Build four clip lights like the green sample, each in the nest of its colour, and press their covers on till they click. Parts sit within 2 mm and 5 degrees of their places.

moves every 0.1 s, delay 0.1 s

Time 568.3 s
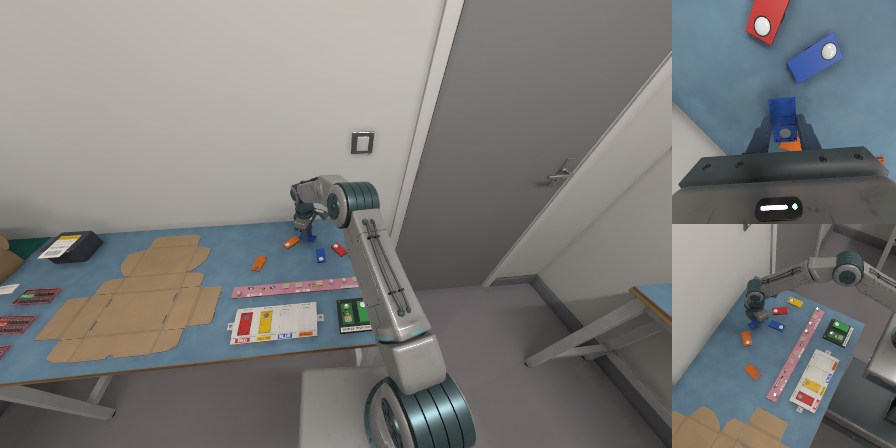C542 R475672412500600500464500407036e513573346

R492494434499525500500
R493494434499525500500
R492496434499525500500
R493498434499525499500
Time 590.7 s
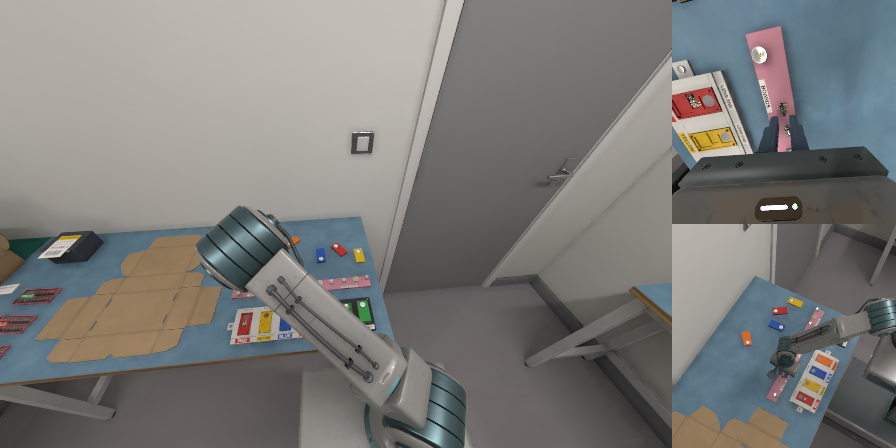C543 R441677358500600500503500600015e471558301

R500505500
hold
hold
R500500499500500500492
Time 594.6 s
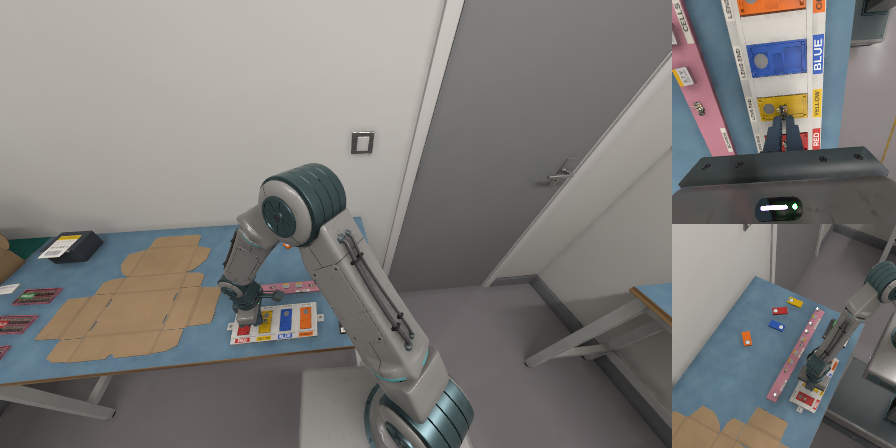C542 R443676328500600500508500400006e492545311

R500503500
R500504500
R500504500
hold
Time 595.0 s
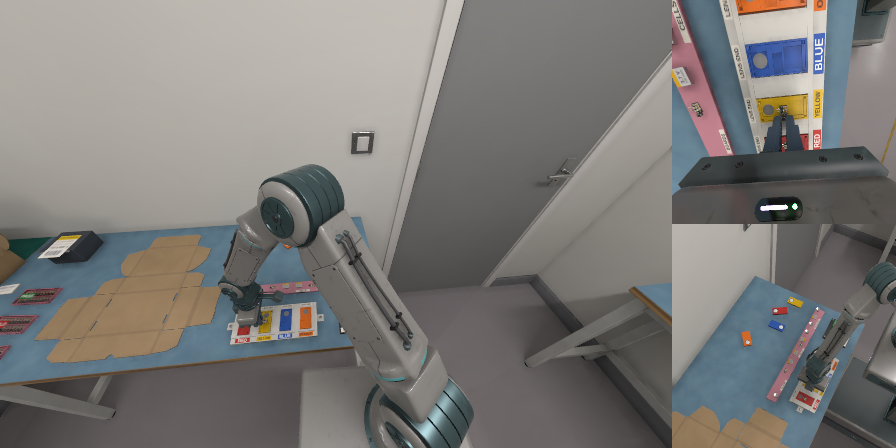C542 R443677328500600500508500400006e492546311

hold
R500500500500500500509
hold
hold
hold
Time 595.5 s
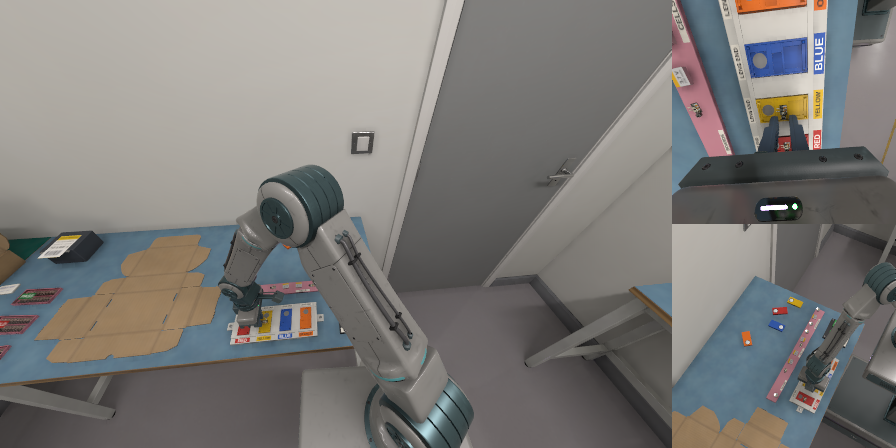C542 R443677328500600500508500400015e491546311

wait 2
R500494500
R500488502
R501483511500499500500
R501482522500497500500
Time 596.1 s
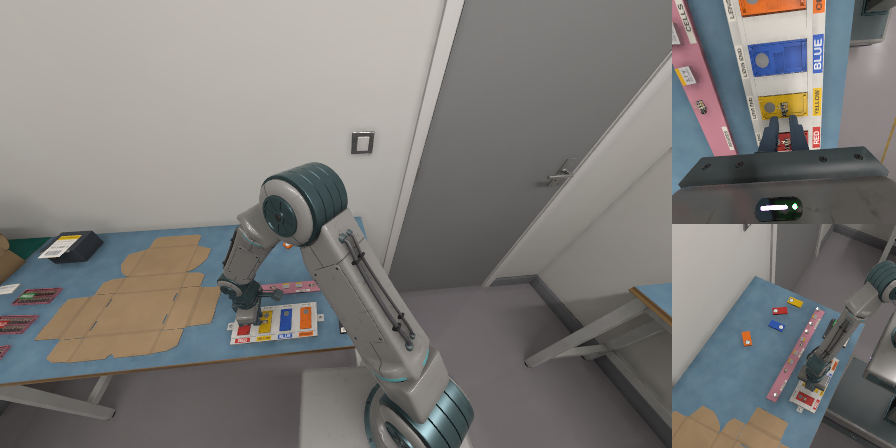C542 R443674329500600500508500400015e493545311

R501486537500495500500
R501491548500494500500
R501497553500494500500
R501500550500494500500
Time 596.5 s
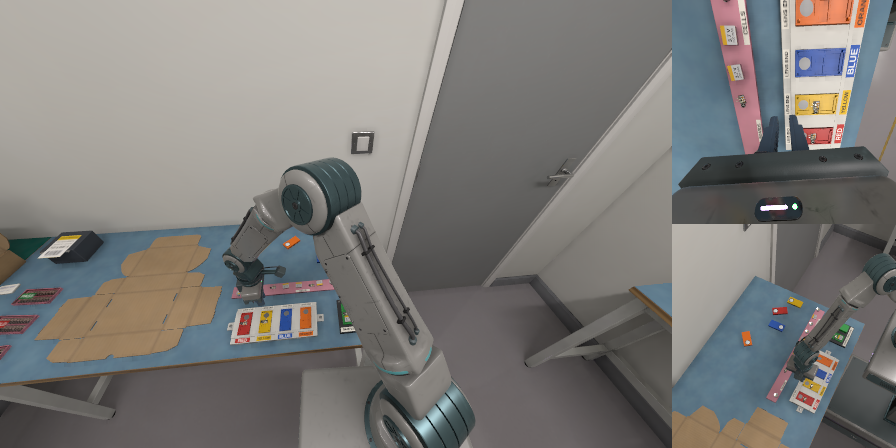C542 R444669344500600500515500401015e498546316

R501506539500495500500
R501511526500496500500
R501513513
R500511505
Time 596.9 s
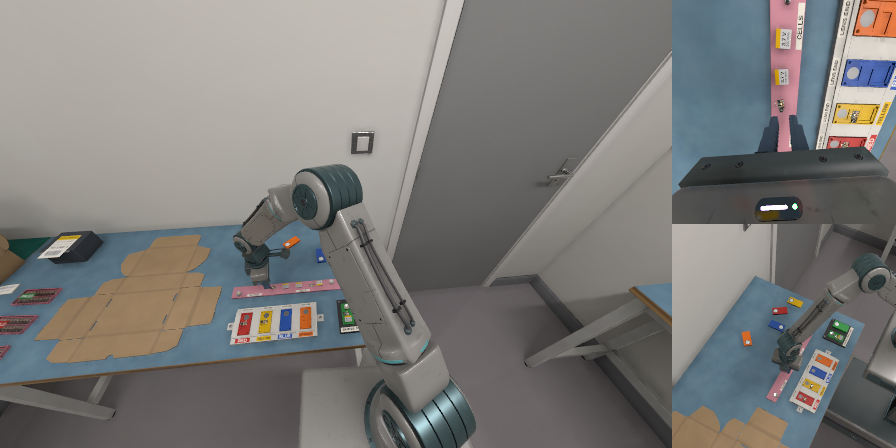C543 R444672358500600499522499402015e500552325

R500506500
hold
hold
hold
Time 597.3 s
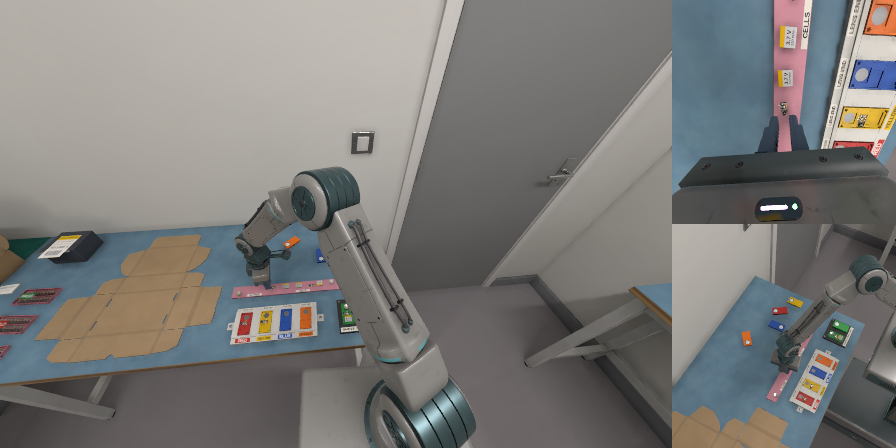C542 R444674359500600500522500402015e499554327

R500505499500498500500
R499510499500497500500
R499512499500497500500
R499509500
hold
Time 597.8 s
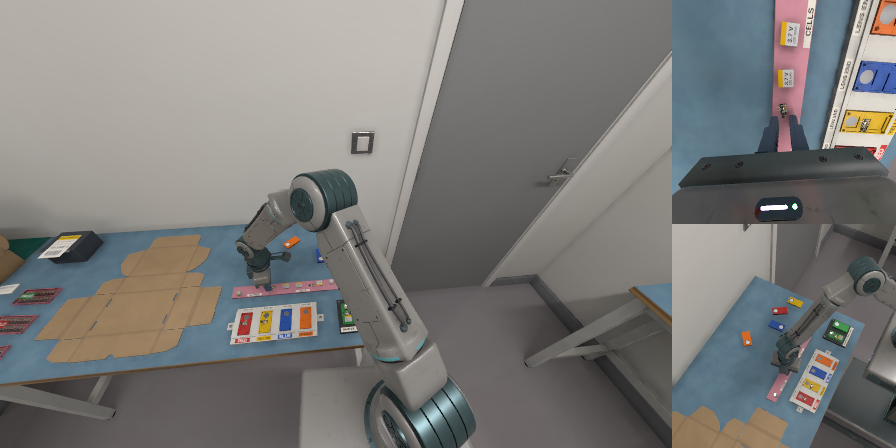C543 R444678359500600500525500403015e498557328

R501502500
hold
R501500500500500500492
hold
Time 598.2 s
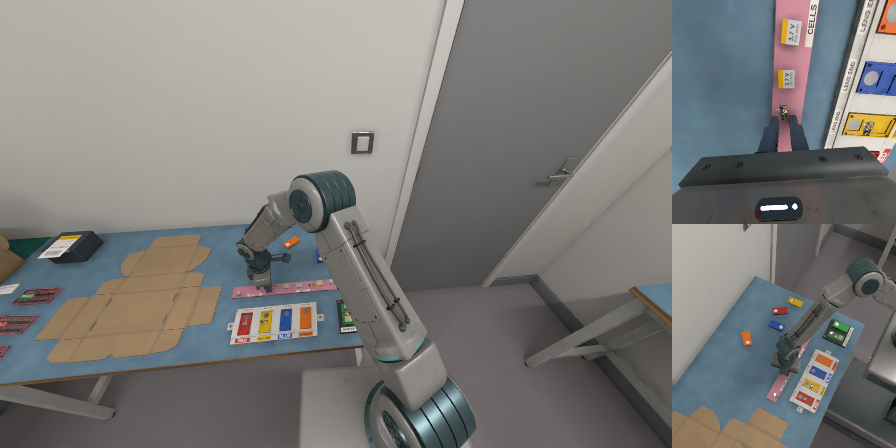C542 R444679359500600500525500403015e498557328

hold
hold
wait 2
R500493500
R501487498
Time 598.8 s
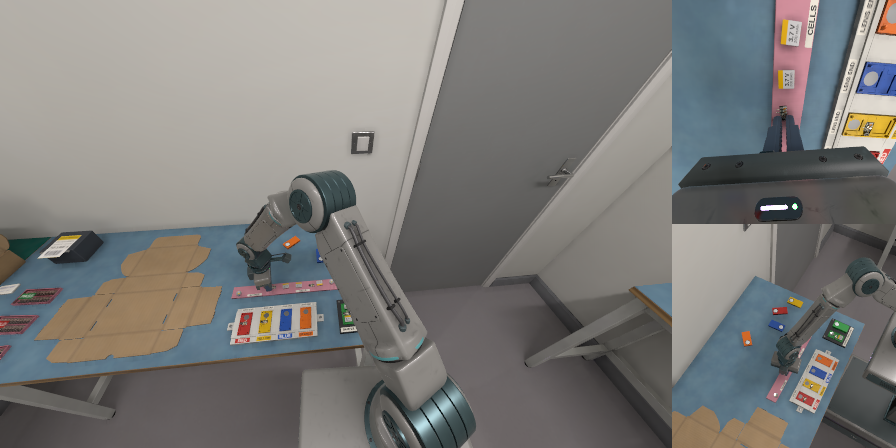C542 R444679359500600500525500403006e498557328

R505480490500502500500
R511479479500504500500
R518482465500506500500
R524489455500508500500
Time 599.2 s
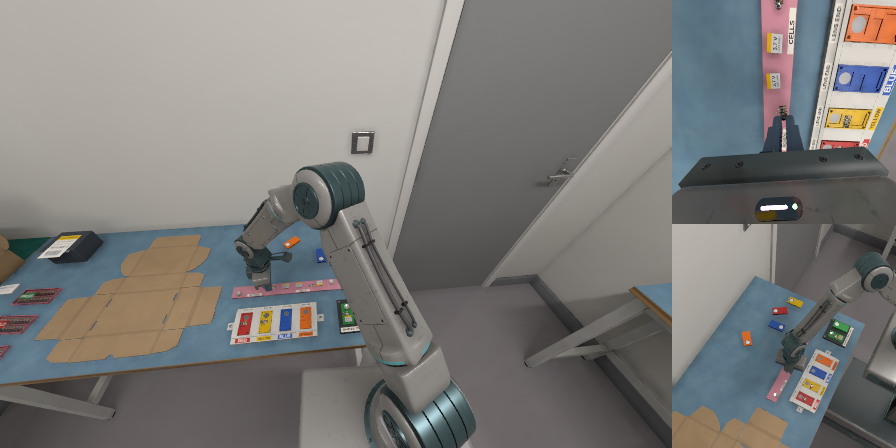C543 R447671353500600500522500402006e500551324

R527496451500508500500
R526501454500508500500
R520508464500506500500
R513514475500505500500
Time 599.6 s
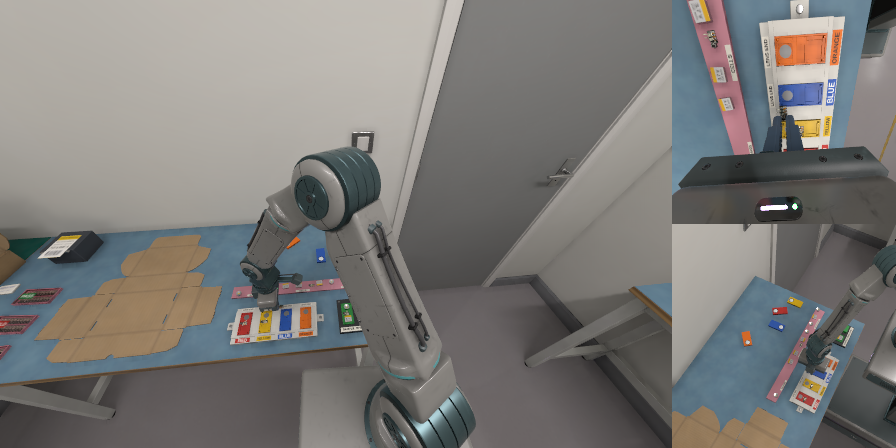C542 R458670333500600501510501400006e503539311

R507516487
R502513495
R500508500
hold
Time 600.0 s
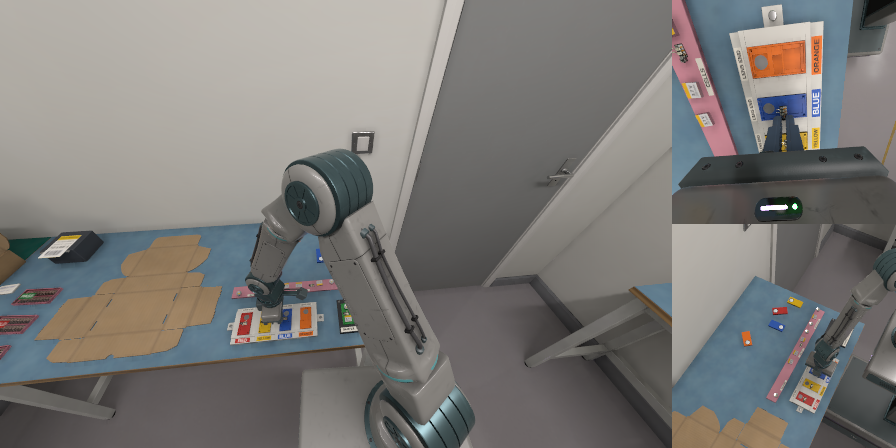C542 R459675329500600501507501400006e501540311

hold
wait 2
R500501501
R500503500
R500504500
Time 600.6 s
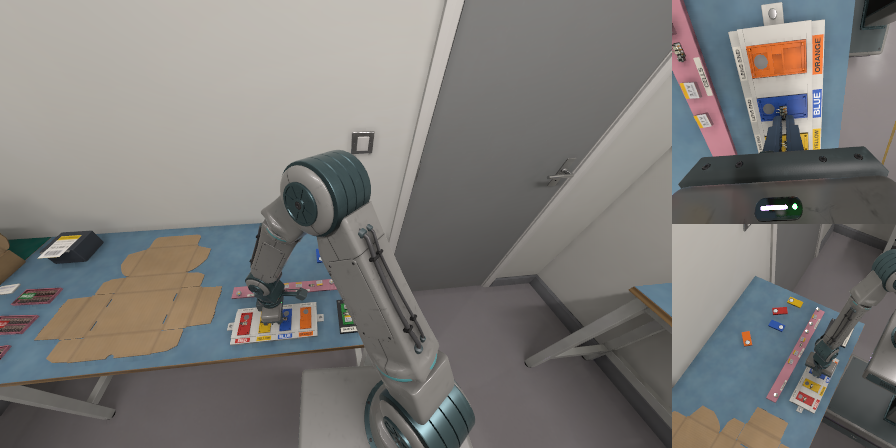C542 R459676329500600500507500400006e500541311

R500504500
hold
hold
hold
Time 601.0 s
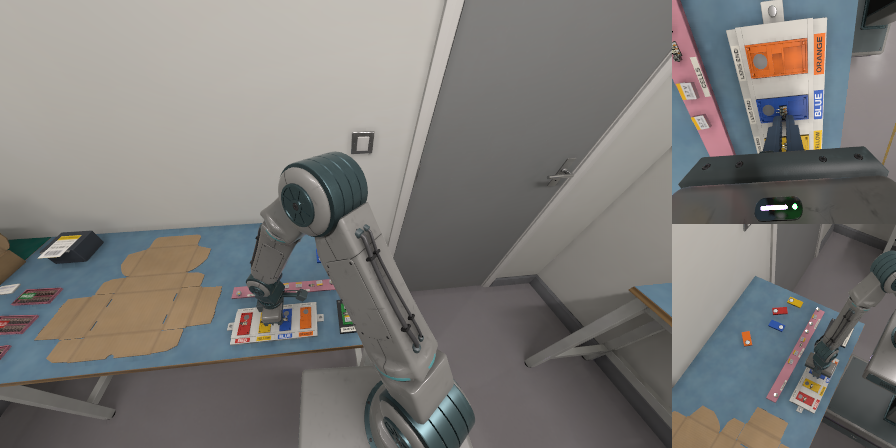C542 R459677329500600500507500400006e499542312

R500500500500500500509
hold
hold
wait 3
R501494500
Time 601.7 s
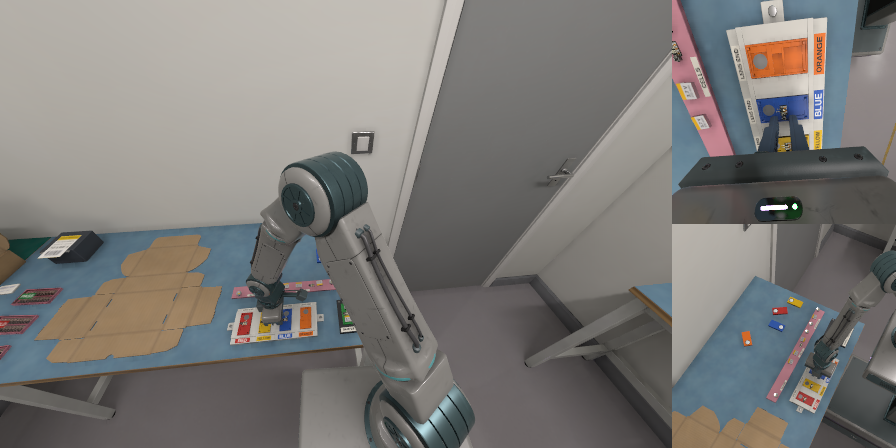C542 R459677329500600500507500400015e499542312

R501488501
R505484508
R510484517
R517487528
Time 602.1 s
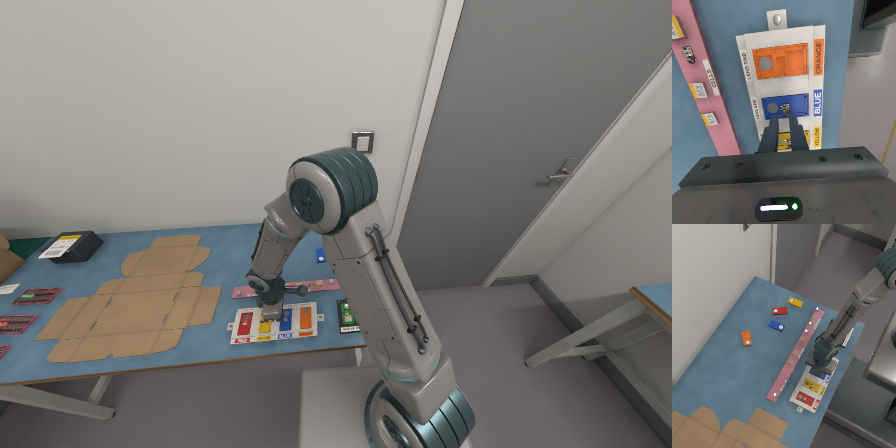C542 R461672331500600501507501400015e502539311

R522490536
R525494542
R526497544
R525501542
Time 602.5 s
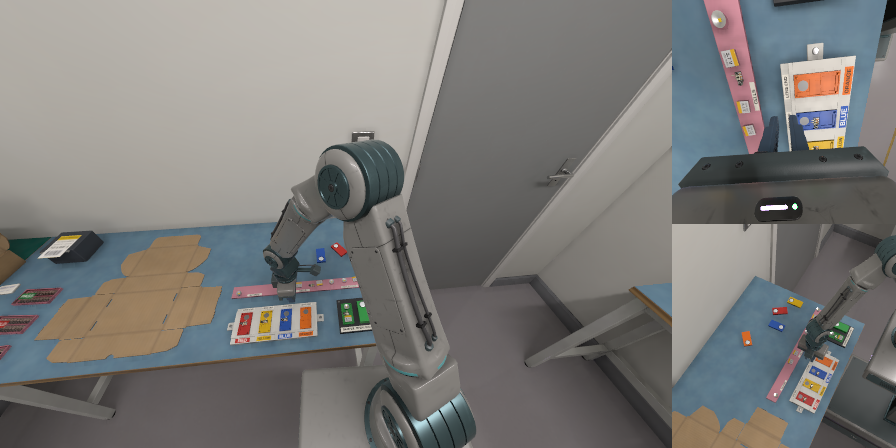C542 R470669346500600500507500400015e511539315

R523503538
R518507529
R512510519
R505511509
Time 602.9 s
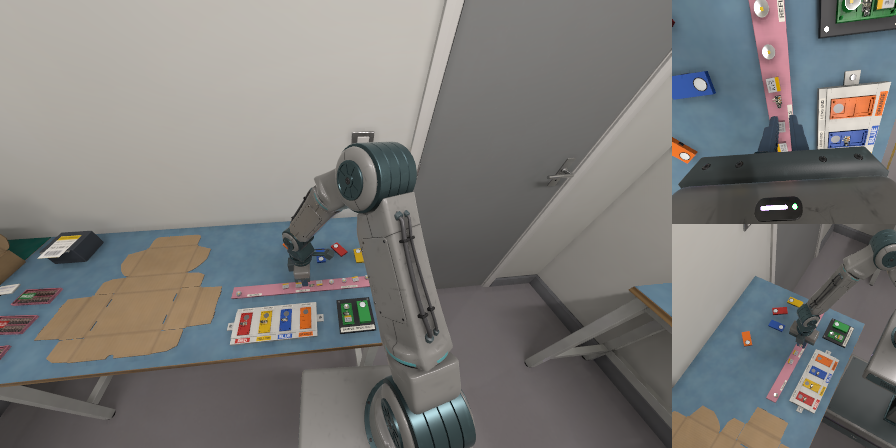C543 R478671360500600500507500400015e518542322

R502510504
R500506501
R500503500
hold
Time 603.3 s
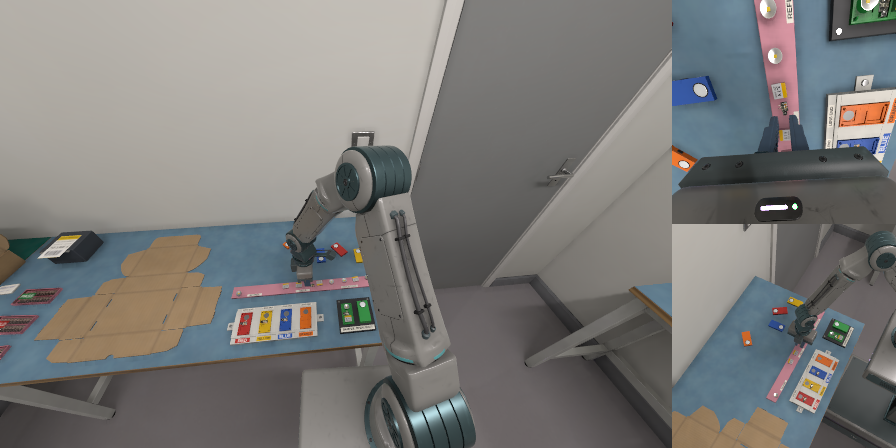C543 R479674361500600500507500400015e518544325

hold
R500504499500495500500
R500509497500491500500
R500512497500492500500
R500510499
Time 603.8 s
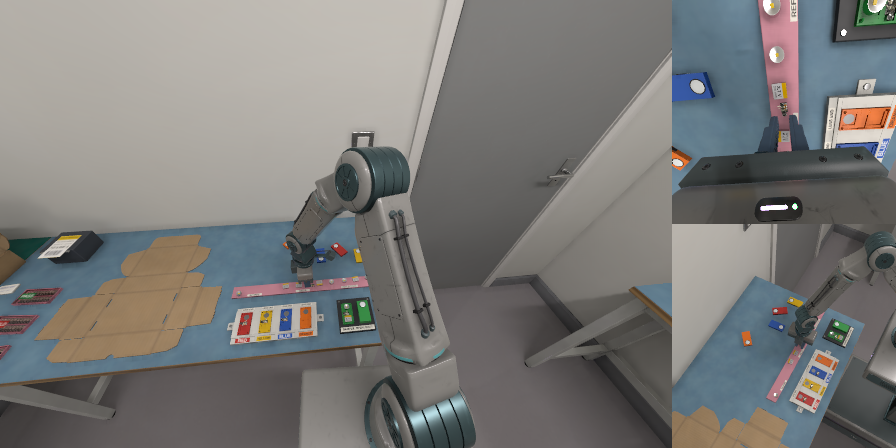C542 R479676361500600500514500401015e517545326

hold
hold
hold
R500500500500500500492
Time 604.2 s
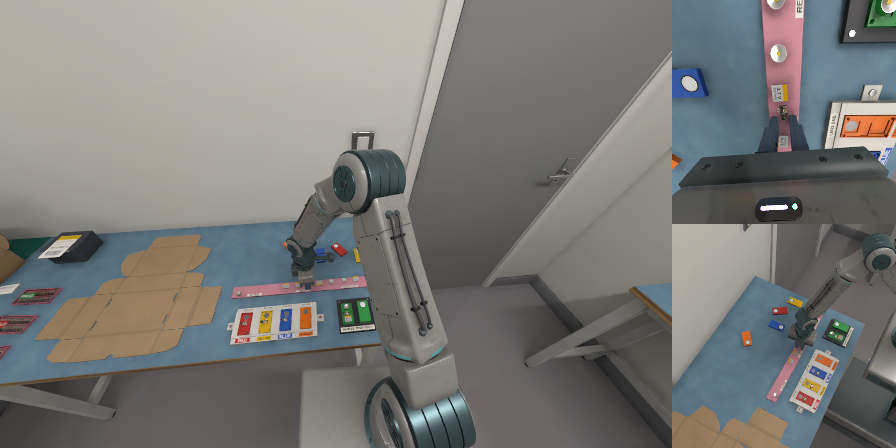C542 R479679361500600500517500401015e517547328

hold
hold
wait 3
R501494500
R500487498
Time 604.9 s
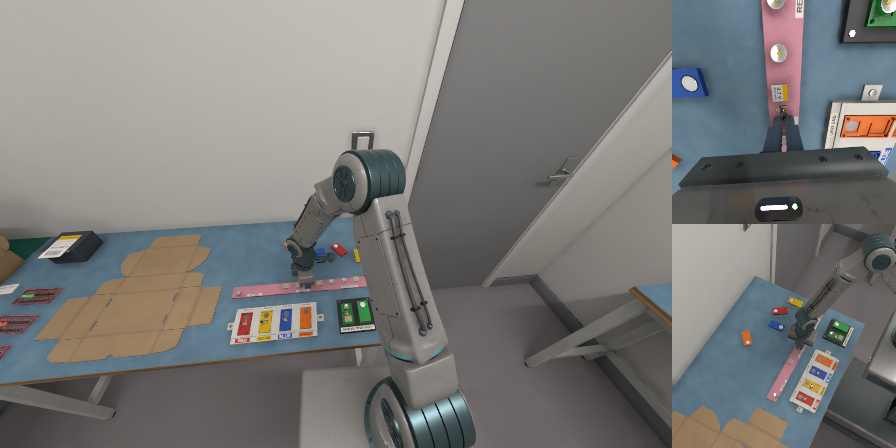C542 R479679361500600500517500401006e517547328

R499481489500501500500
R498480478500502500500
R496483464500503500500
R494489454500504500500
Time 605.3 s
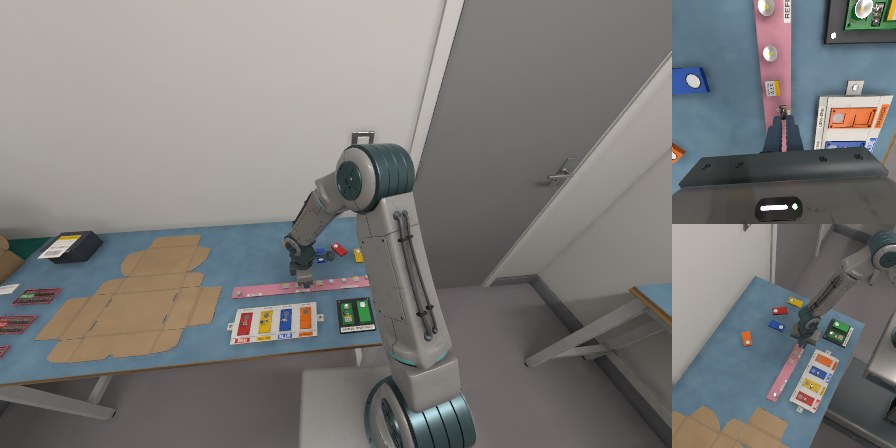C543 R479672357500600500515500401006e518542322

R494496449499505500500
R494501452499505500500
R496508462
R497513474500502500500
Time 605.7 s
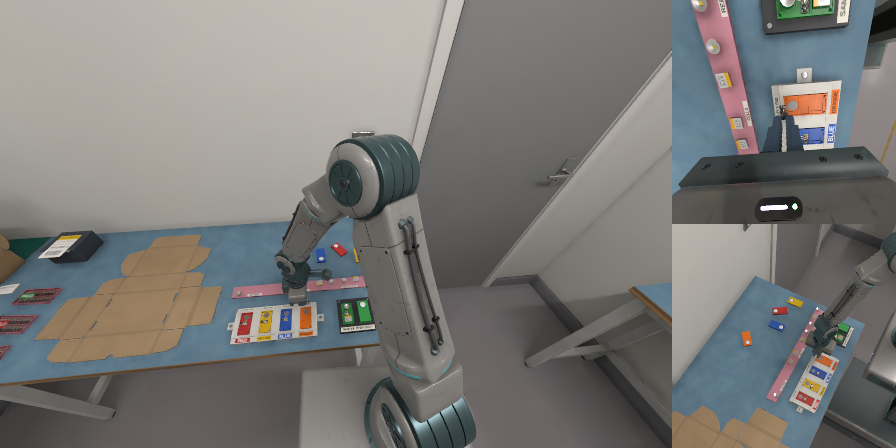C542 R476670338500600500509500400006e514535312

R499515487
R499513496
R501508500
hold
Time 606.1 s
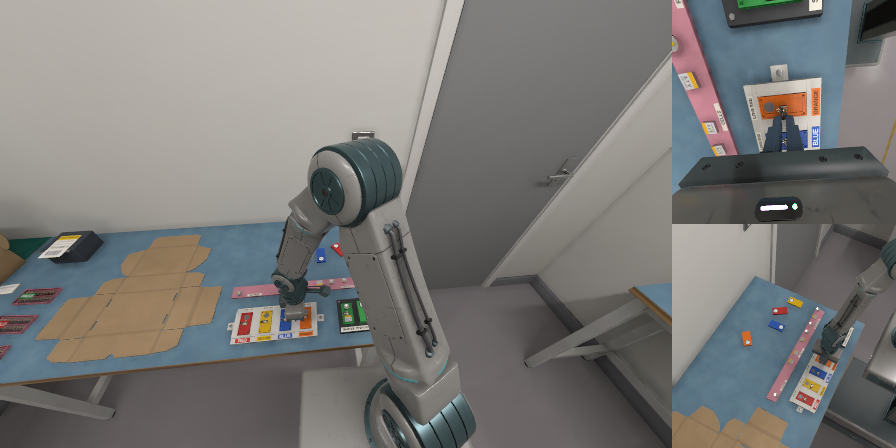C542 R475675330500600500507500400006e509537311

hold
hold
R500502500
R500503500
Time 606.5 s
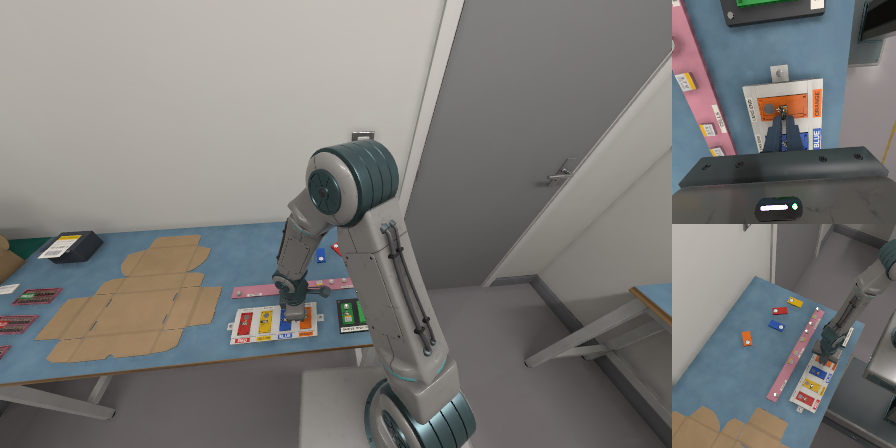C542 R475676331500600500507500400006e509537311

R500504500
R500504500
hold
hold
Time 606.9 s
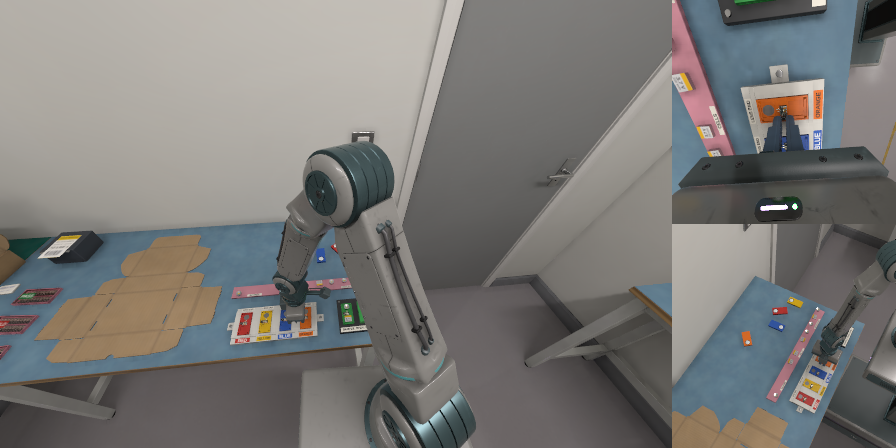C542 R475677331500600500507500400006e507538312

R500500500500500500509
hold
hold
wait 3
R500494500
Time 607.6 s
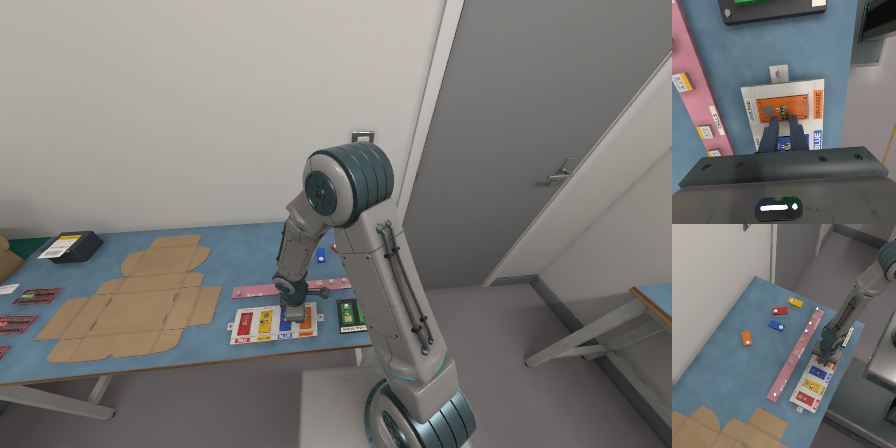C542 R475677331500600500507500400015e507538312

R499488502500500500513
R495483510500498500500
R488482521500497500500
R480485536500495500500
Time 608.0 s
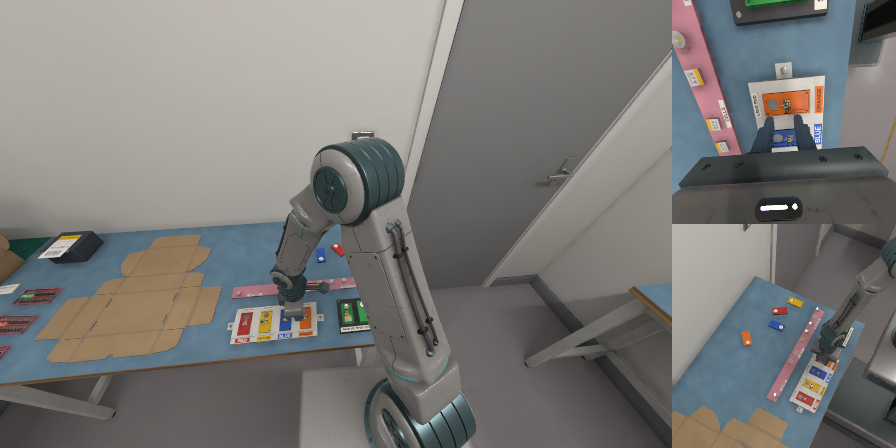C542 R474672333500600500509500400028e510536311

R475491545500494500500
R473497549500493500500
R474501547500493500500
R479506537500495500500
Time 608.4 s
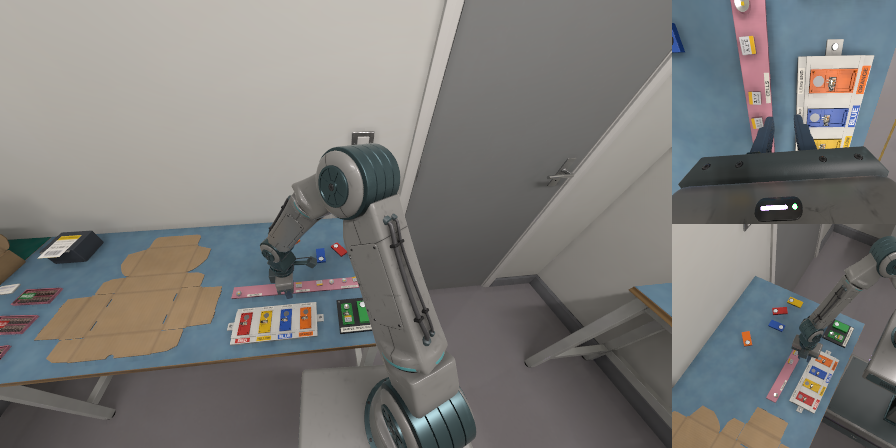C543 R464669351500600500517500402028e511541318

R486511526500497500500
R493513513
R498511504
R500506500
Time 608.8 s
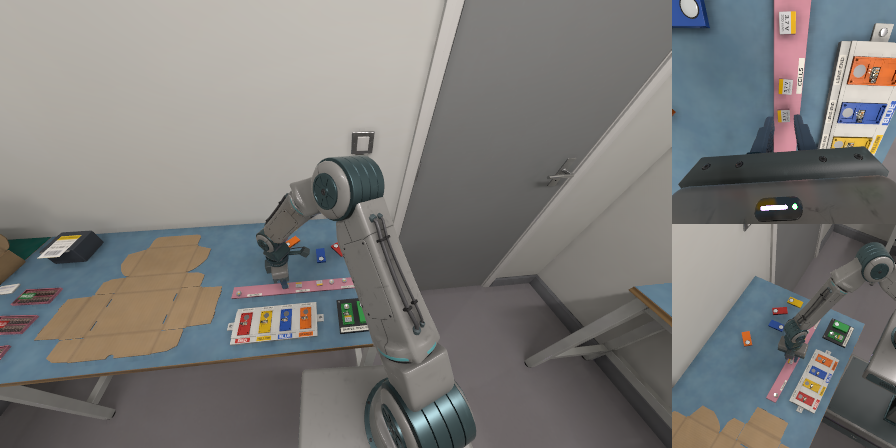C543 R459673360501600499521499402028e509549326

hold
R500500500
hold
R500500500
R500504500500502500500
R500508500500504500500
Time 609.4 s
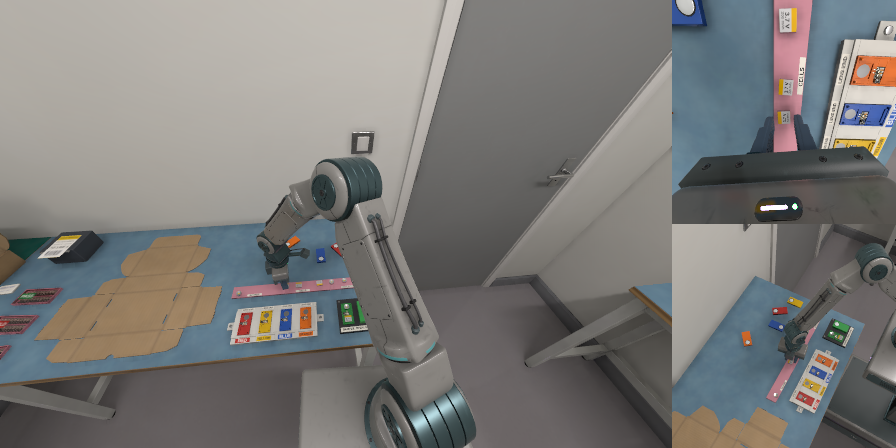C542 R459674360500600500521500402028e508550327

R499509500
R499508500
R500505500
hold
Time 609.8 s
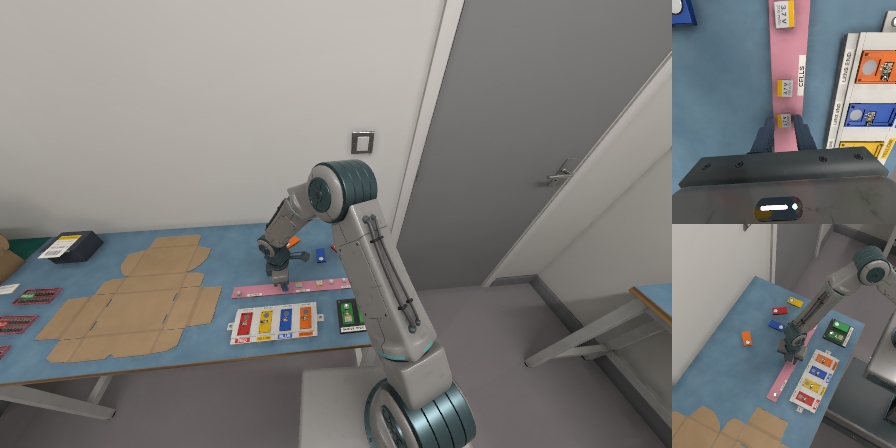C542 R459678360500600500518500402028e506552328

hold
R500500499500500500490
hold
hold
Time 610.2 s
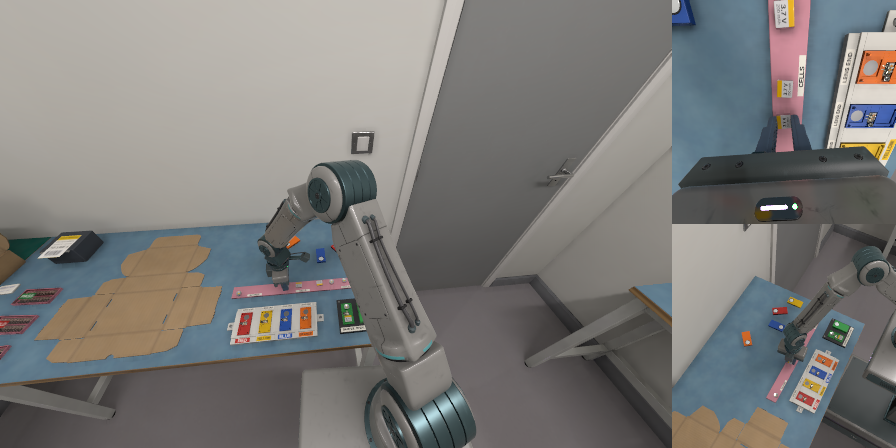C542 R459678360500600500518500402019e506552328

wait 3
R500493500
R499487499
R494482491500501501500
R487483480500502500500
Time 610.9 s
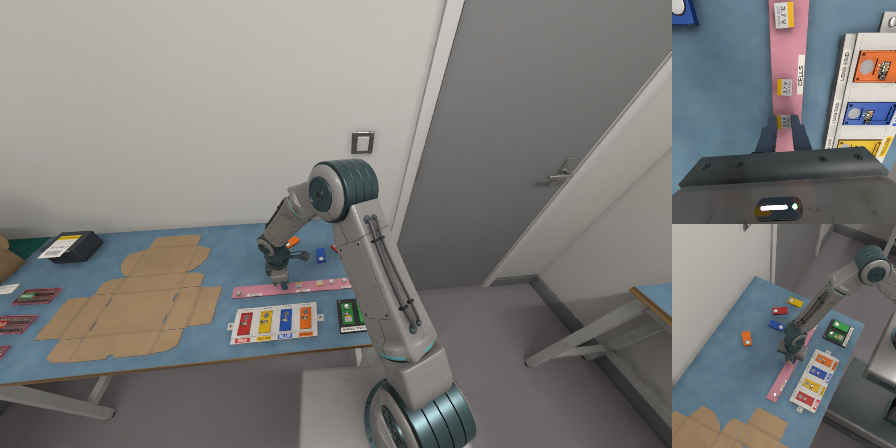C543 R459676360500600500518500402020e507551327

R478485467500502500500
R471489457500502500500
R467494450500503500500
R465497448500504500500
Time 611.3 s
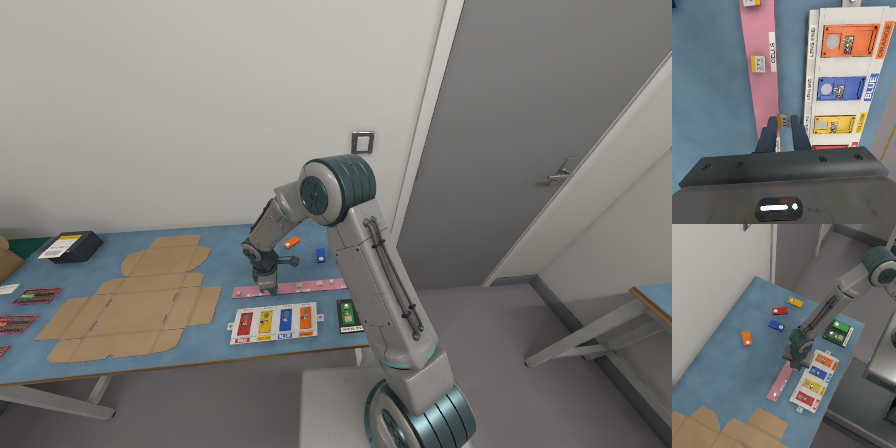C542 R450670348500600500515500401020e503546320

R466501450500504500500
R469503455500503500500
R477508465
R484512476499501500500
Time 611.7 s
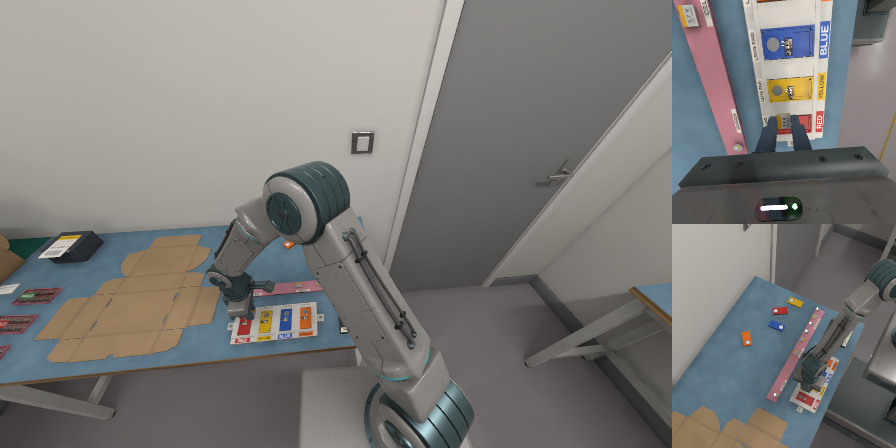C542 R436670329500600500510500401020e492545310

R493514488
R498512496
R500507500
hold
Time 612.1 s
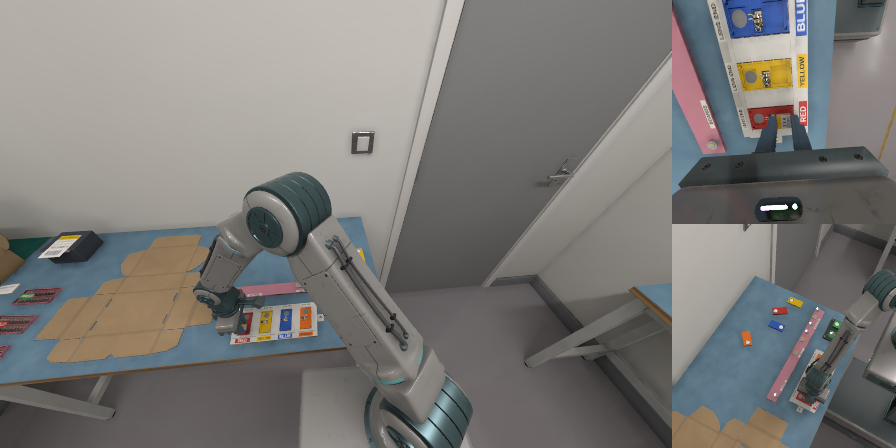C542 R432675322500600500509500400020e487548309

hold
hold
R501502500
R500504500
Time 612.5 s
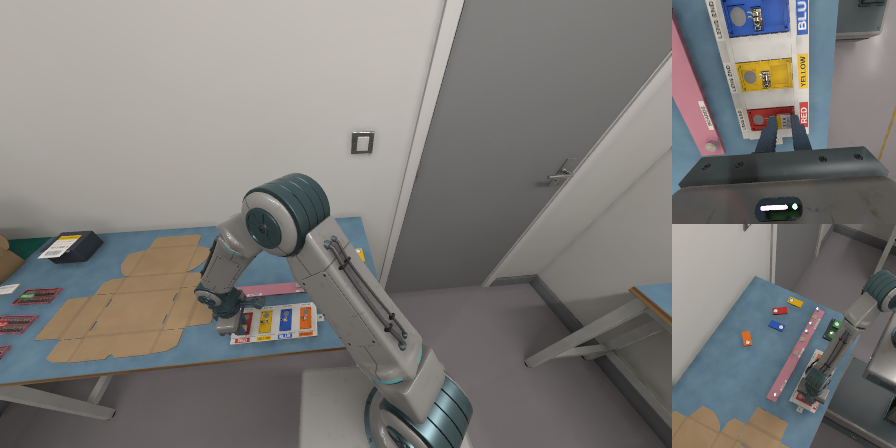C542 R432675322500600500509500400020e486548309

R500505500
R500503500
R500502500
hold
